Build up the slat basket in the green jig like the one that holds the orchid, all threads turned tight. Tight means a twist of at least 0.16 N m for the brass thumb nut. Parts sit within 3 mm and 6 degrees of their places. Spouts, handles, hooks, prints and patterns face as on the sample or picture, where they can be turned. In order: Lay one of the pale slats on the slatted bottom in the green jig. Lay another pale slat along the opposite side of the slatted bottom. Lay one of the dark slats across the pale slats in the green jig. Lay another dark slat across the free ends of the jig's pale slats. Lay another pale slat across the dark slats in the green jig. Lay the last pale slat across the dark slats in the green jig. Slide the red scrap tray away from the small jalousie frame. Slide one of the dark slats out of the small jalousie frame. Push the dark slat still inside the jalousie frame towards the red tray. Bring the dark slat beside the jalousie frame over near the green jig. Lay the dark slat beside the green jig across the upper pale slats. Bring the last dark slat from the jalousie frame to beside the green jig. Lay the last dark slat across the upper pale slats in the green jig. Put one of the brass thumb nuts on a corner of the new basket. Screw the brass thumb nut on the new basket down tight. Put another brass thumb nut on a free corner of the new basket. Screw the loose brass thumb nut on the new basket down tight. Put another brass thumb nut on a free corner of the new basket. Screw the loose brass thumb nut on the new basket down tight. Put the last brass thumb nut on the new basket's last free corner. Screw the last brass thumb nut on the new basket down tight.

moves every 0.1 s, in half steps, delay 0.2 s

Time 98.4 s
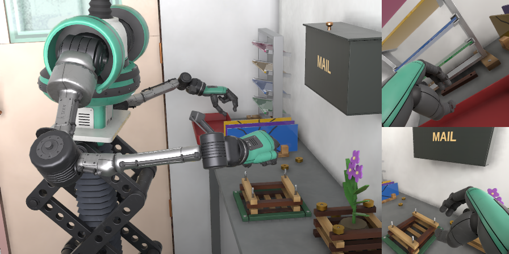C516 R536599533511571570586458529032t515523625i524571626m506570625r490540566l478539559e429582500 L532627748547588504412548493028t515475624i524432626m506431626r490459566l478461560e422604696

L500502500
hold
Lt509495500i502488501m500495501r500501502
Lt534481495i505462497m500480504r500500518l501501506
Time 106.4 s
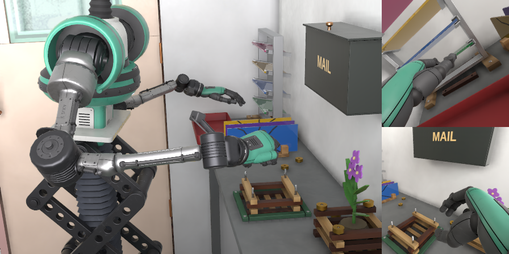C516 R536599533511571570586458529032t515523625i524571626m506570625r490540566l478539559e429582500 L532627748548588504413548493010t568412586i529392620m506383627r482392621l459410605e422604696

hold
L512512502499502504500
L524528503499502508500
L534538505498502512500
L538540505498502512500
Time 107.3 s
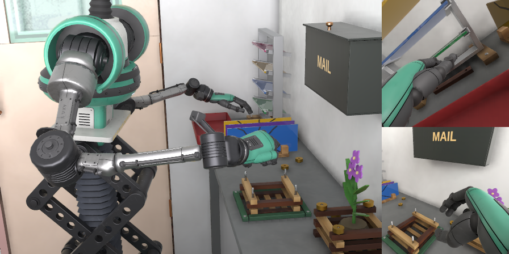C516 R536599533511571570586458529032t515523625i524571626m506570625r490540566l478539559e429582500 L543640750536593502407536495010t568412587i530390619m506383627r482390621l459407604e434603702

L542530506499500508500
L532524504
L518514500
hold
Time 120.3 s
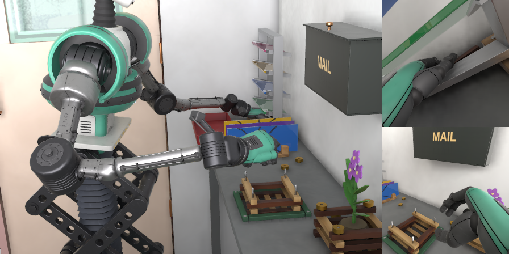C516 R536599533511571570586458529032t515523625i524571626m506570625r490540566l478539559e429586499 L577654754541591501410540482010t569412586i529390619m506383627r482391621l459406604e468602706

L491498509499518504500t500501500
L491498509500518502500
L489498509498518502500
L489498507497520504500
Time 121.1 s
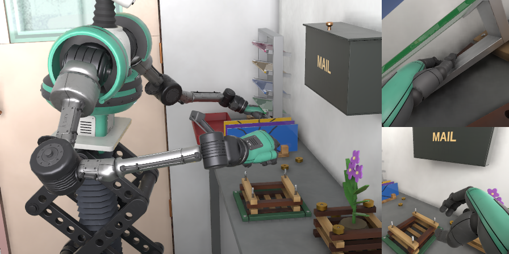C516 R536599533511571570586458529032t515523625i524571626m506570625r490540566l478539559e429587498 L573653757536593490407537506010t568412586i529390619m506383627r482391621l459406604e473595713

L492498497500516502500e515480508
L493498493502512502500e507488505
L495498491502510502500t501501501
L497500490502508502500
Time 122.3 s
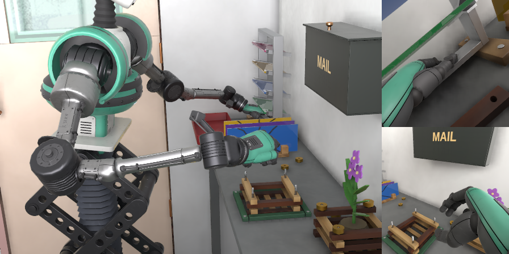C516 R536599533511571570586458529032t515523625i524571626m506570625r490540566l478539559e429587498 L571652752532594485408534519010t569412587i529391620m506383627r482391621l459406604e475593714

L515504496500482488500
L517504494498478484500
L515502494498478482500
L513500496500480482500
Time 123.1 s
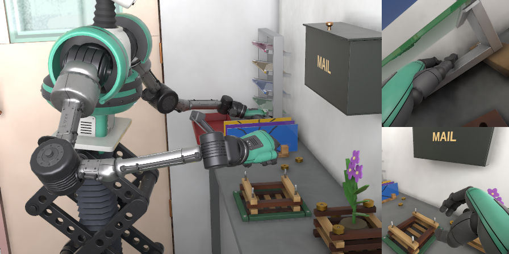C516 R536599533511571570586458529032t515523625i524571626m506570625r490540566l478539559e429587498 L576653751552585494414551497017t569413587i530384617m506376624r481384618l458401603e468603705

L492500497503494496500
L492500499
L492500499503498496500
L494500497
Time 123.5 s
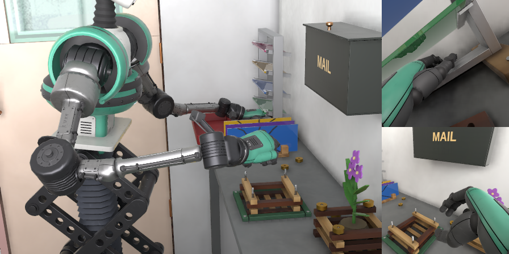C516 R536599533511571570586458529032t515523625i524571626m506570625r490540566l478539559e429587498 L575652751554584498416554494025t568412586i531376613m506367620r480375614l456395599e464606703

L494502497503498496500
L492500499504498497500
L490498499504498497500
hold
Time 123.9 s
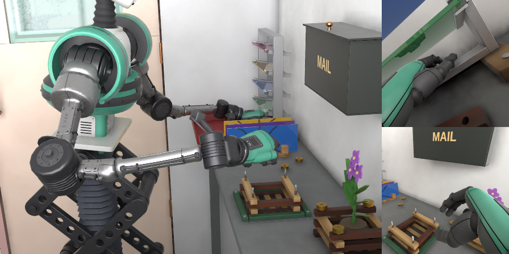C516 R536599533511571570586458529032t515523625i524571626m506570625r490540566l478539559e429587498 L573652750556583501418556494025t568412586i531376613m506367620r480375614l456395599e462608701

L498500500
hold
hold
L490494499500498500500
L476488499500498502500
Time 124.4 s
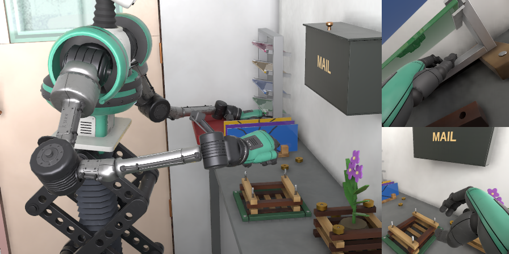C516 R536599533511571570586458529032t515523625i524571626m506570625r490540566l478539559e429587498 L573652750557582502418557494025t568412586i531376613m506367620r480375614l456395599e462608700

L462486499502498502500
L451488502504498501500
L441490504504498503500
L434488507499500504500
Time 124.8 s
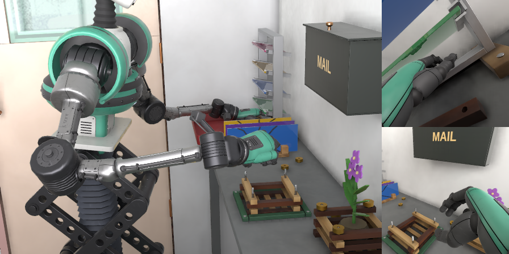C516 R536599533511571570586458529032t515523625i524571626m506570625r490540566l478539559e429587498 L565650750556583504418556494025t568412586i531376613m506367620r480375614l456395599e453611699

L428484511495502507500
L425480518492504513500
L424470524489506519500
L428464529485506524500
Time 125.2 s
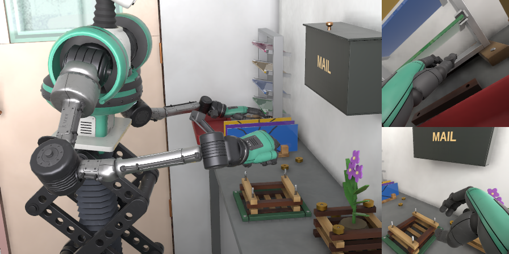C516 R536599533511571570586458529032t515523625i524571626m506570625r490540566l478539559e429587498 L550647752551586502414551493025t568412586i531376613m506367620r480375614l456395599e439611701

L441464532480508528500
L461468535480508530500
L482474532482506530500
L496480530484504530500
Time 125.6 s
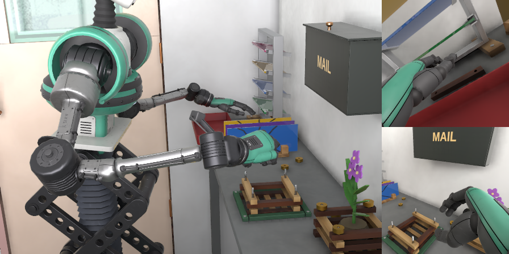C516 R536599533511571570586458529032t515523625i524571626m506570625r490540566l478539559e429587498 L538641757536593490407536493025t568412586i531376613m506367620r480375614l456395599e433603712

L505486523487502524500
R500500500 L510492517489500519500
L507496509494500511500
hold
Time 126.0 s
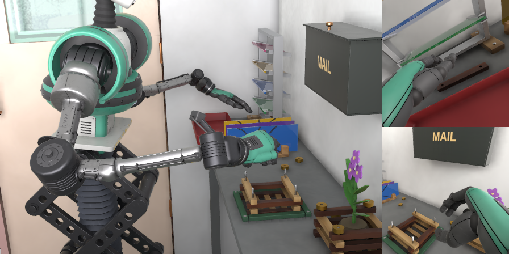C516 R536599533511571570586458529032t515523625i524571626m506570625r490540566l478539559e429587498 L536637763518596478402516492026t568412586i531376613m506367620r480375614l456395599e440596721

hold
hold
Lt504510507i499502503m500502501r500502501
Lt503538524i497508506m500508503r503524508l501506503
Lt481570537i495512508m501517505r507565498l510536505
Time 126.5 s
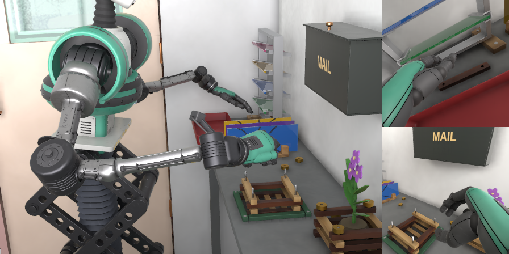C516 R536599533511571570586458529032t515523625i524571626m506570625r490540566l478539559e429587498 L537637763514596477401513492027t569414588i531376613m506368620r480375615l456395599e441595722

Lt449585530i494514508m501519505r509578468l521563483
Lt450564516i496511506m501518503r507558447l521556463
Lt462538501m500511501l518529457
Lt484516497r501504480l507504474
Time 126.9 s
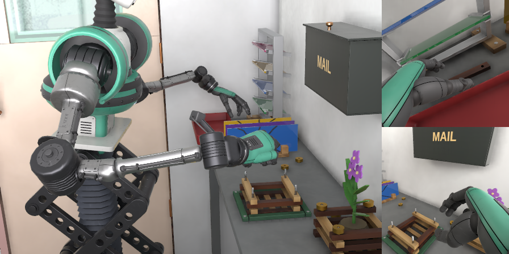C516 R536599533511571570586458529032t515523625i524571626m506570625r490540566l478539559e429587498 L537637763514596477401513492085t542487626i525388622m506386625r488450602l465449596e441595722

Lt492507498l501501491
Lt496496500i500503501m500503500r500500496l500500497
L504496501t498489501i500509501m500508500
L508492503t499487501i500512501m500512500
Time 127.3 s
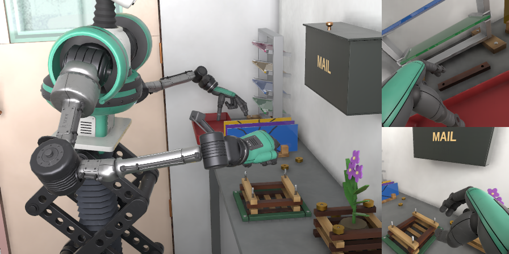C516 R536599533511571570586458529032t515523625i524571626m506570625r490540566l478539559e429587498 L537637763514596477401513492096t516512623i524394624m506394625r490460569l479461561e441595722

L511492506500500502500t500489501i500513500m500512500
L511494506i500512500m500512500
L514494504498500502500i500512500m500512500
L514496504t500499498i500512500m500512500
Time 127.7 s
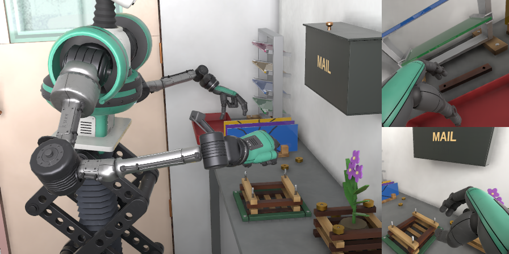C516 R536599533511571570586458529032t515523625i524571626m506570625r490540566l478539559e429587498 L539636764513596477401512492072t515496627i524410625m506408625r490460567l478461560e443594723

L513498506499502504500t500493499i500512500m500512500
L513498506t500491500i500512500m500512500
L517500506499502504500t500490500i500505500m500511500
L517502506499500504500t500489500i500505500m500505500
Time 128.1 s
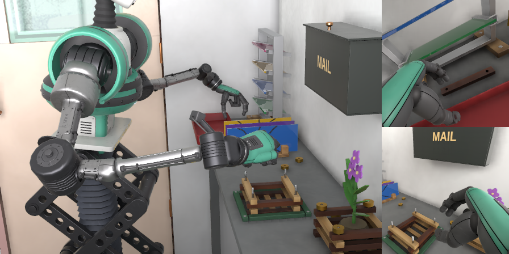C516 R536599533511571570586458529032t515523625i524571626m506570625r490540566l478539559e429587498 L541635765511596476401510493056t515493625i524423625m506421625r490460567l478461560e447592725

L515500506499500506500t500490500m500503500
L515500506499502506500t500500499i500502500
L515502506499502504500t500496499i499505499m500504499r500499499l500500499
L513504506499502504500t500498500i500501500m500501500
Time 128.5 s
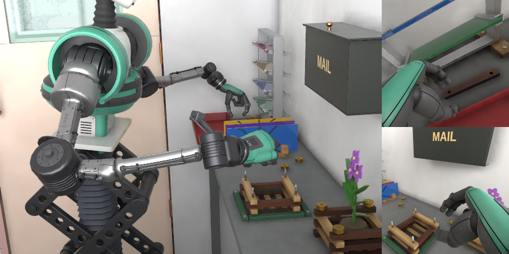C516 R536599533511571570586458529032t515523625i524571626m506570625r490540566l478539559e429587498 L545636766508597475400506493036t515481625i524429625m506429625r490460567l478461560e453589726

L514508504t500495500
L514508504502502502500t500499500i500499500l501500500
L512510504501502504500t500491499i499504500m500504499r500500499l501500499
L510510503t500498500i500499500m500499500r500500501l501500501
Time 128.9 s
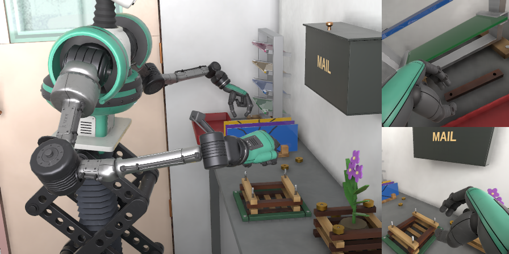C516 R536599533511571570586458529032t515523625i524571626m506570625r490540566l478539559e429587498 L547637767505597475400504495032t515478624i524431625m506431625r490459566l478461559e458587727

L508514503m500499500
L506516503r500500501l500500501
L504518503500500502500i500499500
L504518501
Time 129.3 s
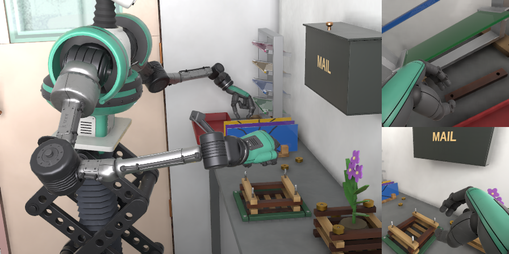C516 R536599533511571570586458529032t515523625i524571626m506570625r490540566l478539559e429587498 L549640768503597475400502495029t515475624i524431625m506431625r490459566l479461560e462586726

L504518501
L504518501
L502516500
L500512500t500498500i500502500m500503500
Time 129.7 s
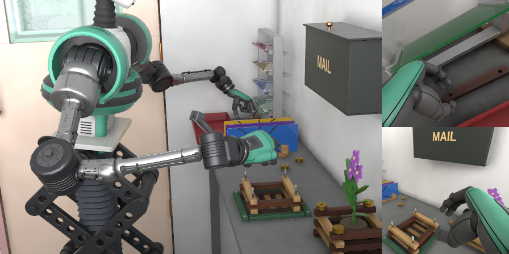C516 R536599533511571570586458529032t515523625i524571626m506570625r490540566l478539559e429587498 L550644768502597475400501495031t515476624i524430625m506430625r490459566l479461560e466585725

L498510500t500497500m500501500r500500499
L500508500t501490498i500504499m500504499r500500498l500499498
L500506500t500499500i500501500m500501500r500501500l501500500
Lt500494498i500503499m500504499r500500499l500500499
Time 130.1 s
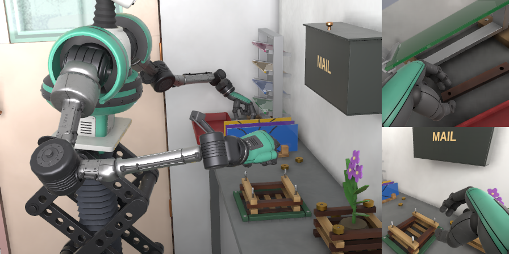C516 R536599533511571570586458529032t515523625i524571626m506570625r490540566l478539559e429587498 L550646768502597475400501495027t515474624i524432625m506432625r490459566l479461560e467585725

Lt501490497i499506499m500506498r500500497l500500498
Lr500500497l501500497
Lt501489497i499506499m499506499r500500497l501499497
Lt500492498r500500497l501499498
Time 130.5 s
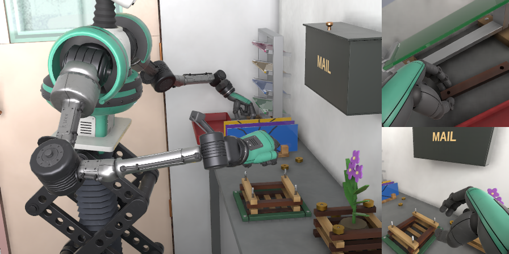C516 R536599533511571570586458529032t515523625i524571626m506570625r490540566l478539559e429587498 L550647768502597475400501495015t516466622i523436624m507436624r490460564l478461558e467585725

Lt501490497m499506498l500500498
Lt501489496i500506498r500500497l500500498
Lt501486496i500508498m500508498l500500498
Lr500499497l500499498
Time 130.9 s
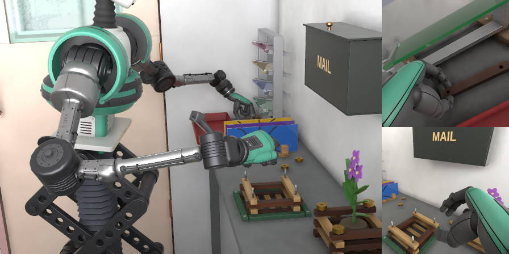C516 R536599533511571570586458529032t515523625i524571626m506570625r490540566l478539559e429587498 L550647768502597475400501495014t516465622i523437624m506437624r490460560l479460554e467585725

Li499507498l500499498
Lt501485495i499508498m500508497r500499498
L500502500500498500500m500509497r500499498l500499499
L498500502500496502500
